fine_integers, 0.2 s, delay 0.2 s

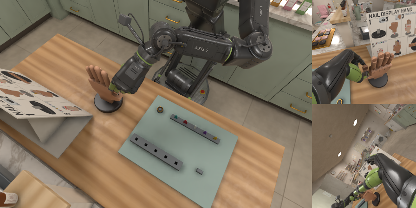R 522 -300 341, 32 93 17, 94 -33 5, 96, tips 15 -12 123, 21 106 124, 4 106 125, -13 107 122, -28 104 102. L 650 132 159, 15 -49 -86, -96 -29 0, 7, tips 16 -32 124, 16 -62 125, 7 -45 63, -10 -43 56, -22 -41 51. Base. Camera 806 459 643, -36 -33 -87, -69 72 1
52152,-29981,34109,-12834,-9644,-15850,9600,1493,-1202,12307,2112,10564,12424,394,10632,12533,-1255,10668,12163,-2815,10436,10223,64964,13169,15861,22164,-16352,6149,678,1553,-3167,12375,1604,-6212,12506,689,-4479,6331,-1011,-4327,5558,-2207,-4142,5063,0,0,0

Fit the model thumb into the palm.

52155,-30004,34102,-12828,-9631,-15851,9600,1492,-1200,12307,2113,10562,12425,393,10631,12533,-1256,10666,12164,-2815,10434,10224,64932,12954,15515,22411,-16221,6040,0,1714,-4464,11973,1780,-4910,12099,688,-4481,6322,-1024,-4353,5546,-2173,-4140,5057,6,-7,-1
